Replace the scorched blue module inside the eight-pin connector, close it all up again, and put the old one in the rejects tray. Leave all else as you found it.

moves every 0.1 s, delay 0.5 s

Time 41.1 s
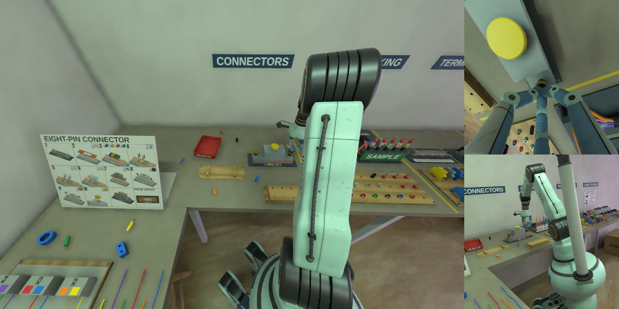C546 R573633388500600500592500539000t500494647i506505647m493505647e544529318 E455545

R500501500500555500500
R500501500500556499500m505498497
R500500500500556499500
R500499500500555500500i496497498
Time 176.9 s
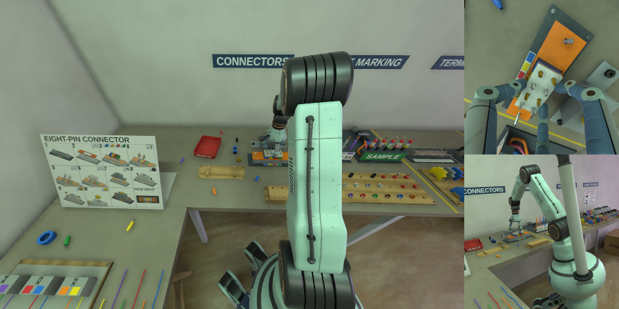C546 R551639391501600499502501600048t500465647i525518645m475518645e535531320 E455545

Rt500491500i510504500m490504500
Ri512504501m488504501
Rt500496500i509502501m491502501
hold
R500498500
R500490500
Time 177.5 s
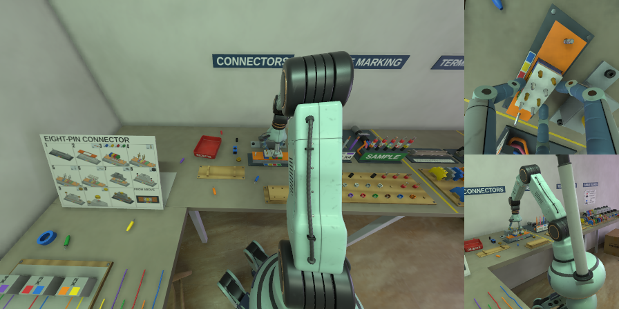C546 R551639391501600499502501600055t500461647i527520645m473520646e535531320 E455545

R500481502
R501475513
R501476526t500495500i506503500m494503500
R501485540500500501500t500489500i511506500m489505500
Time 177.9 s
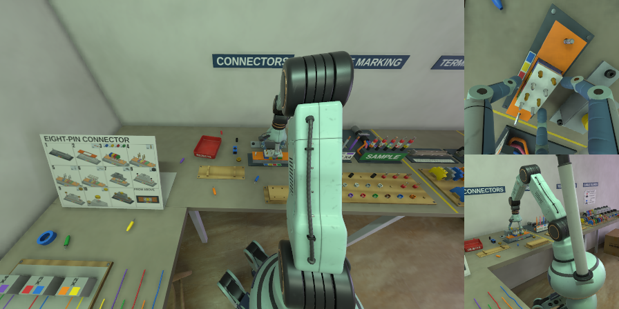C546 R551639391501600499502501600072t500456647i537522646m463522647e535531319 E455545

R501495550i510505500
R502501553501500501500m494503500
R501505547
R501510531
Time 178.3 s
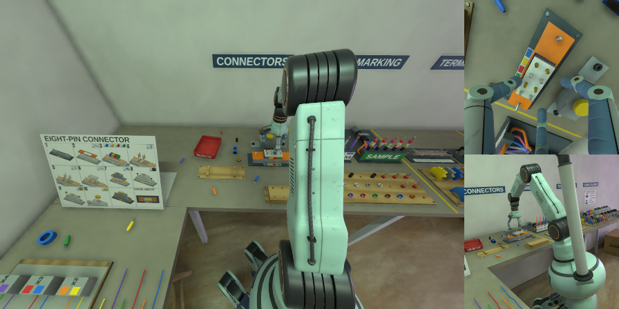C546 R551631395501600499502501600072t500456647i537522646m462522647e535530319 E455545

R501514516
R500509506
R500503502
hold
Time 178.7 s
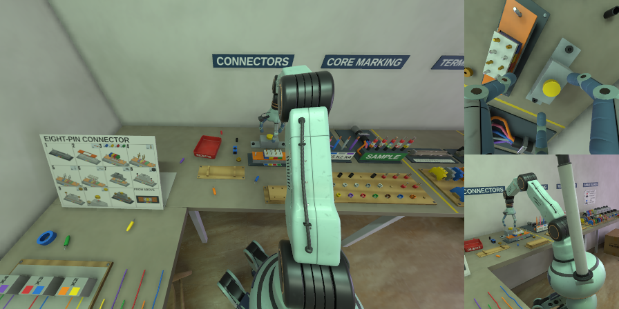C546 R551629417500600499502501600094t500445647i548527646m452527647e539546335 E455545

hold
R500508500
R500516501
R499521501
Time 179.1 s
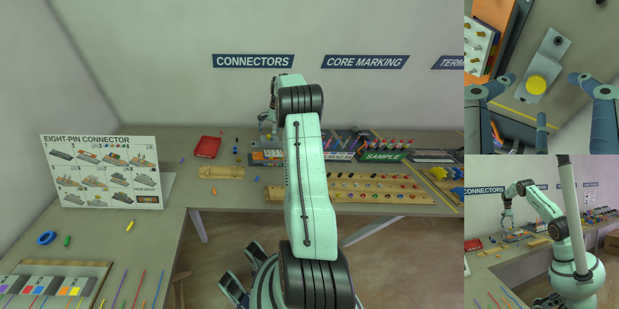C546 R552632422500600500502500600094t500445647i548528646m452527647e540551338 E455545

R499521500
R500517500
R500512500
R500506500
R500502500
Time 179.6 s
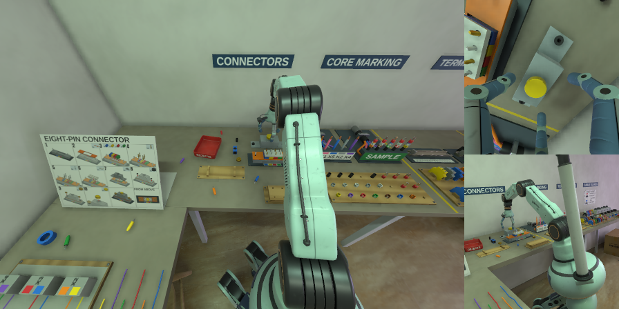C546 R552636422500600500502500600094t500445647i548528646m452527647e540552339 E455545

hold
Rt500506500i495497500m505497500
Rt500512500i489494500m510494500
Rm510494500
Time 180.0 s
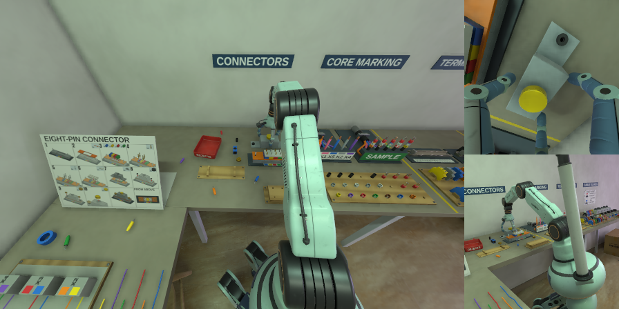C546 R552643422500600500502500600094t500445647i548528646m452527647e540554341 E455545

Rt500511500i489494500m510494500
Rt500504499i495497499m505497499
Rt500515496i483489495m517489495
Rt500526492i473482489m528482488
Rt500529491i473481489m528481488
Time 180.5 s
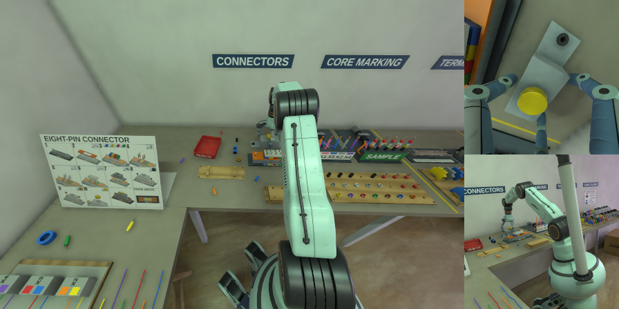C546 R552644422500600500502500600085t500450647i544525646m456525647e540554341 E455545

Rt500536489i477479489m523479489
Rt500534490i480481489m520481490
Rt500532491i484483491m516483492
Rt500529493i489484494m512484494
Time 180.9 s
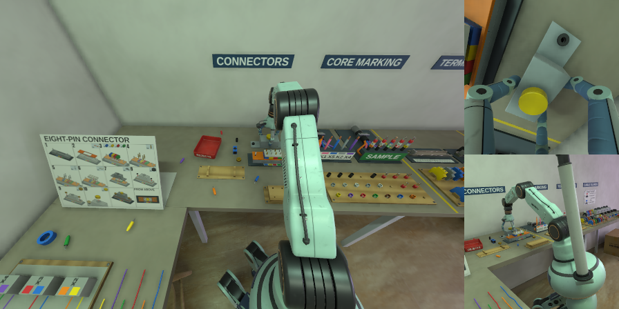C546 R552644422500600500502500600069t500454647i534522646m465522646e540554341 E455545

Rt500525494i496486497m504486497
R500498500t500519496i502489500m497489500
R500491500t500517497i505490500m495490500
R500481500t500515498i505493501m495493501
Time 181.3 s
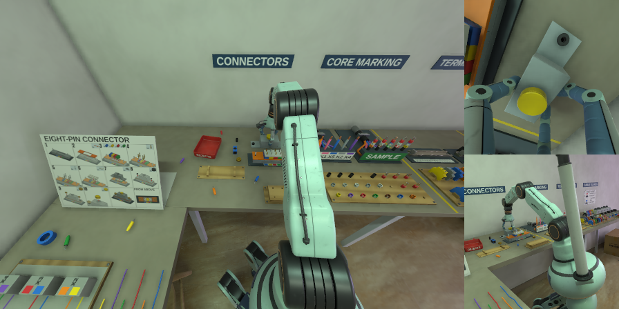C546 R552644422500600500502500600050t500455646i518520642m482520642e540554341 E455545

R500468500t500514498i505493501m495493501
R500459498
R500459488i504493500m496493500
R500465475t500513498
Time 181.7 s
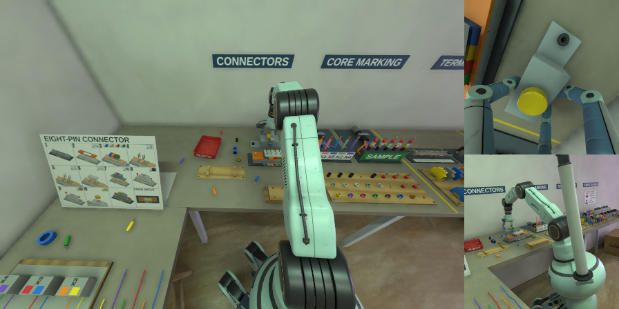C546 R552644422500600500502500600051t500455647i518521643m482521643e540554340 E455545

R499478459i504494500m497494500
R498492448i503493500
R498499447t500515498i500492499m500492499
R499501455t500516497i498492498m501492498
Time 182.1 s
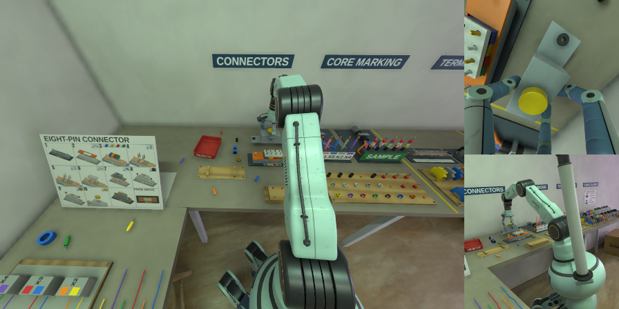C546 R551632422500600500502500600053t500454647i520521644m480521644e540550338 E455545

R500506471m502492498
R500510485m501493499
R500508495
hold
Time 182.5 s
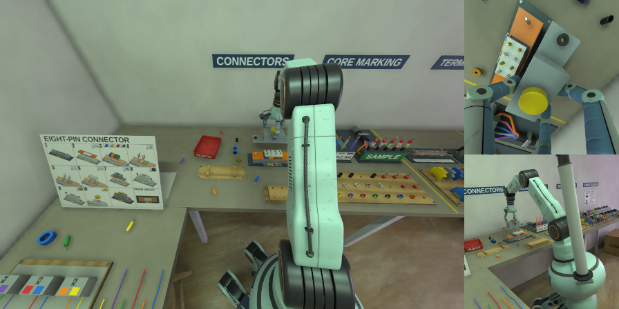C546 R551622403500600501502499600054t500454647i521522644m479522644e536531320 E455545

hold
hold
R500502500500500499500
R499506499i499493499m502493499
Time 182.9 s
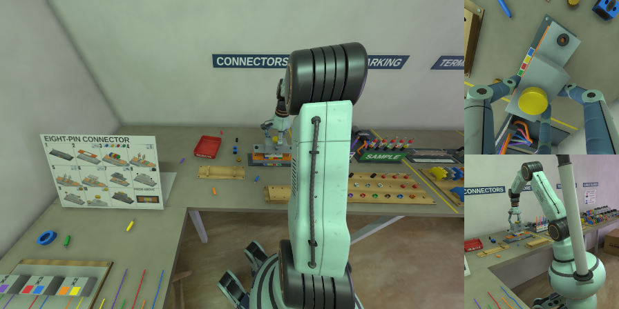C546 R551625392500600500502500600054t500455647i520521644m480521644e535527315 E455545

R499508499
R500509500
R500512500
R500514500t500514498i499494499m501494499
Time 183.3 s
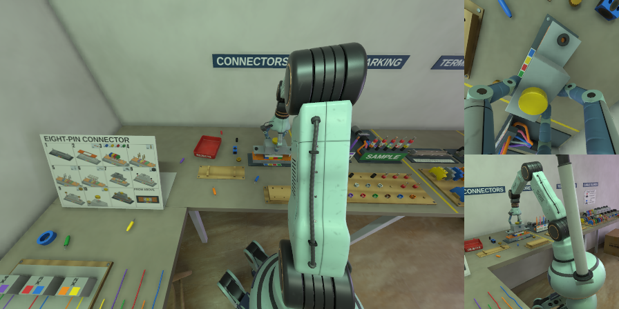C546 R551626392500600500502500600054t500455647i520521644m480521644e535527315 E455545

R500512500
R500509500
hold
R500502500t500510498i499496499m501496499
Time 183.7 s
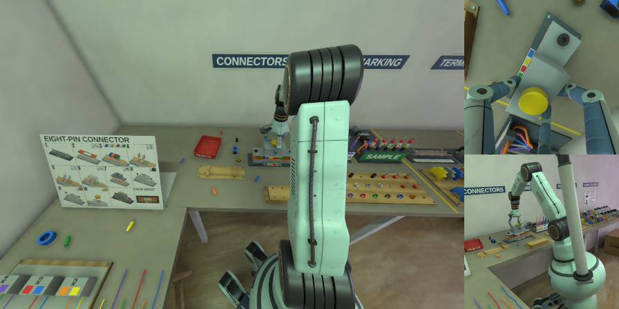C546 R551631392501600500502500600054t500455647i520522644m480522644e535528316 E455545

Rt500503500i500499500m500499500
Rt500499500i501501500m499501500
Rt500497500i503501500m497501500
Rt500495500i505502501m495502501
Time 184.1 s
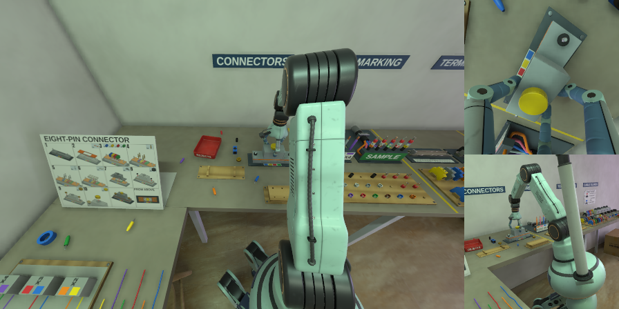C546 R551635392501600500502500600054t500455647i520522644m480522644e535530318 E455545

Rt500484499i524510502m475510502
Rt500487499i524506502m476506502
Rt500495499i520503501m480503501
Rt500504500
Ri504499500
Ri502499501
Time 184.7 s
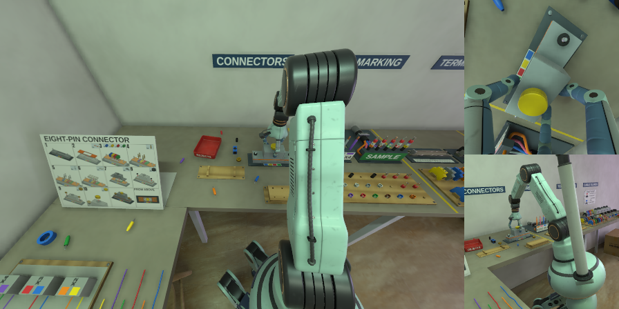C546 R551636392501600500502500600062t500450647i524524644m476524644e535530318 E455545

Rm499499500
hold
hold
R500491500
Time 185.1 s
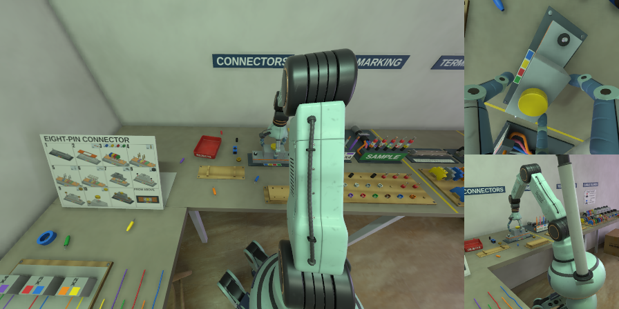C546 R551636392501600500502500600095t500443646i546528646m453528646e535530318 E455545

R501480499500498500500
R505472495500491500500
R510470490500481500500t500506500i495497500m506497501
R517478483499467500500t500512500i490494500m511494501
R522491477499457500500i490494500m511494500
R524498475499452500500t500511500i490494500m510494500
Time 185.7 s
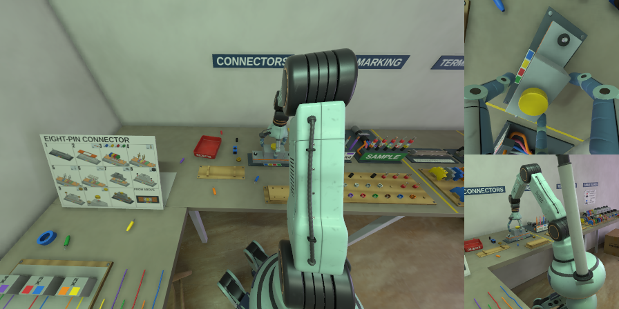C546 R551633392501600500502500600095t500445647i548528647m452527646e535528316 E455545

R525499475499451501500t500511500i490494500m511494500
R525500475499451501500t500512500i489494500m510494500
R525501475500451500500t500512500i489494500m510494500
R523505475500452500500t500503499i495497499m504497499
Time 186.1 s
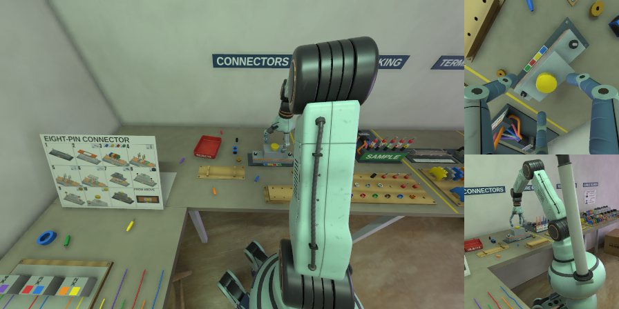C546 R557623386501600500465500594080t500452647i542524647m459524647e536523309 E455545

R521510478500457500500t500512496i485491494m515491494
R515520485499471500500t500504499i494497498m505497498
R508527492499484499500t500513496i484491494m515491494
R502531497500493499500t500499501i500500501m499500501
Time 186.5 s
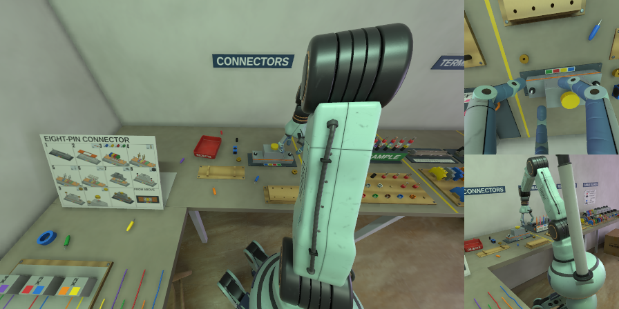C546 R567623375500600500411500546052t500466647i530517647m471517647e538520303 E455545

R500531500t500508498i490494497m510494497
R500527500500500500500t500494503i509505504m491506504
R500521500
R500512500t500493503m490506504
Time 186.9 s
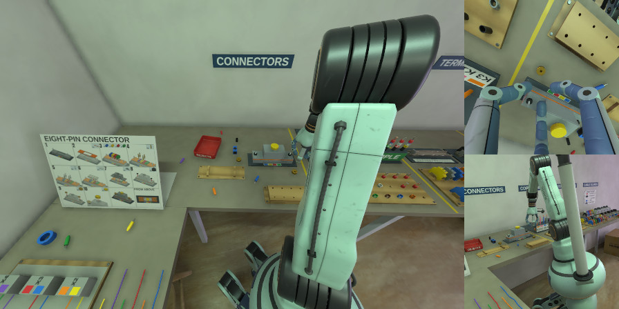C546 R575627368499600500400499498029t500476644i519511644m481511643e540520302 E455545

R500504500
hold
hold
R500507500
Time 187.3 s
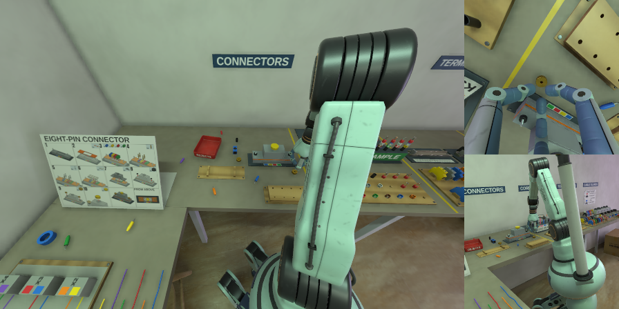C546 R576640367500600500400500491018t500480644i513508643m486508643e542523308 E455545

R500515500
R500517500
R500514500
R499507500
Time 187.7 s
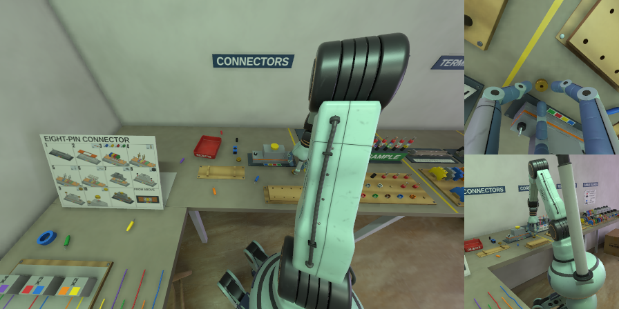C546 R576643367500600500400500492037t500473647i523513646m477513647e543524310 E455545

hold
R500500500
Rt500507500i496498501m505497500
Rt500503499i499500500m502499499
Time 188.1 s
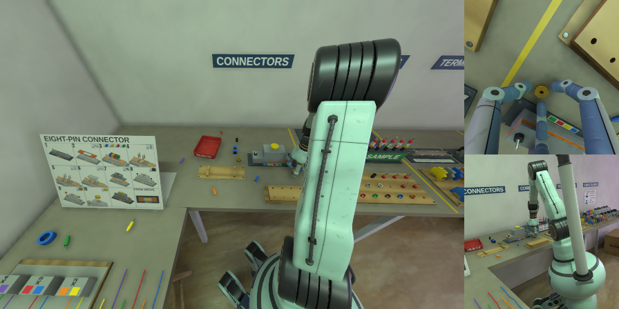C546 R576650367500600500400500492037t500473647i523513646m477513647e544526313 E455545

Rt500506497i493496497m508496497
Rt500505500i495497500m504497500
Rt500503501i497498501m502498501
Rt500499501i499499501m499501501
Rt500501499i498498499m503499499
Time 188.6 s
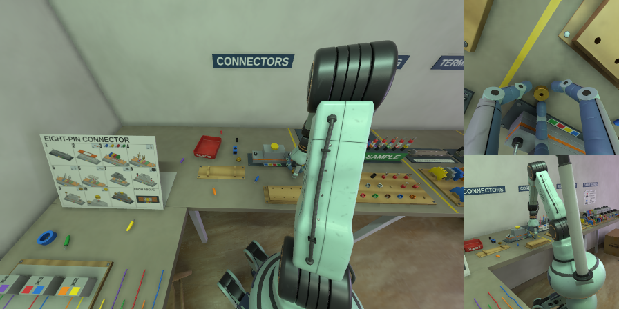C546 R576650367500600500400500492033t500476647i522513647m479512647e544526314 E455545

Rt500506497i492495496m509495496
Rt500512495i486492492m515491492
Ri485492492
hold
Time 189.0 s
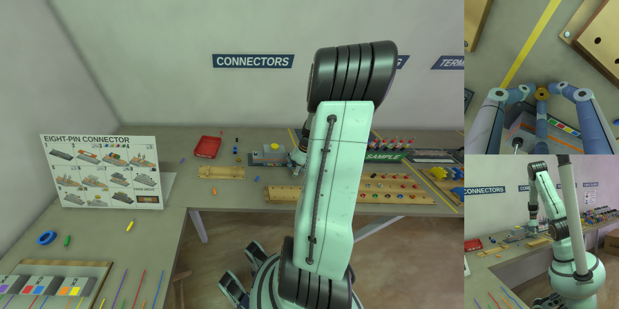C546 R576650367500600500400500492024t500480647i518510647m482510647e544526314 E455545

Rt500510495i487493493
hold
hold
R500489500
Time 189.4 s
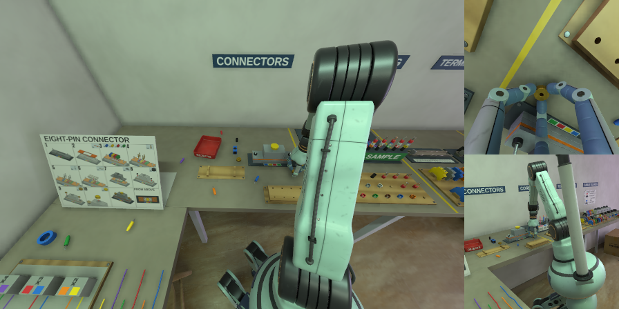C546 R576650367500600500400500492021t500482646i516509646m484509646e544526314 E455545

R500476500
R500464500
R500459503
R498464517
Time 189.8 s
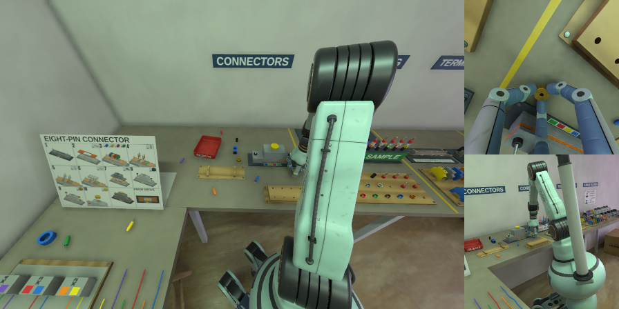C546 R576650367500600500400500492020t500482645i516508645m484509645e544526314 E455545

R496475533
R495488544
R495498545
R497507532
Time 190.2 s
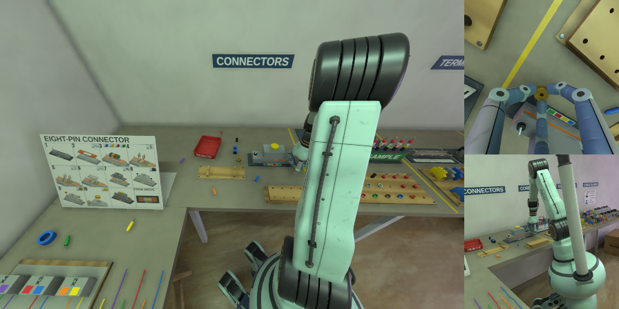C546 R575641367500600500400500491020t500482645i516508645m484509645e543523308 E455545

R498511517
R499508506
hold
hold
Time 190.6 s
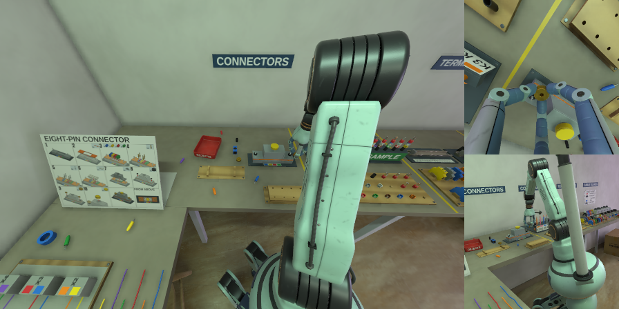C546 R574629379500600500400500492020t500482645i516508645m484509645e542524310 E455545

hold
R500503500
R501506499
R501507499
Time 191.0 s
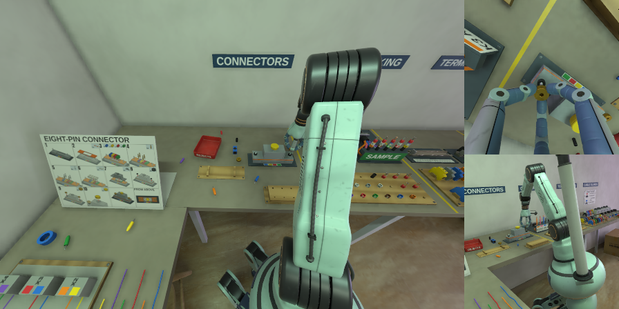C546 R573633388500600500400500492020t500482645i516508645m484509645e544529318 E455545

R500507500
R500507500
R500507500500503500500
R500504500500514500500
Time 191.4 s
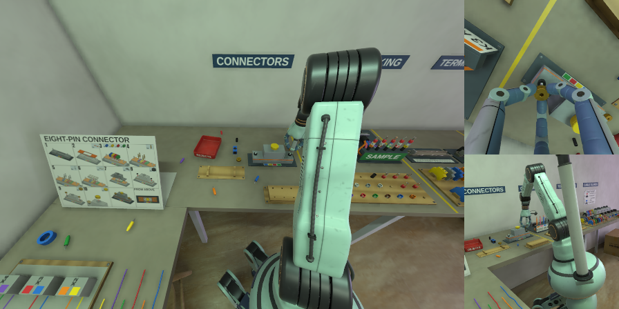C546 R573634388500600500400500492020t500482645i516508645m484509645e544529318 E455545

R500501500500523500500
R500501500500518500500
hold
Ri486494493m512491493
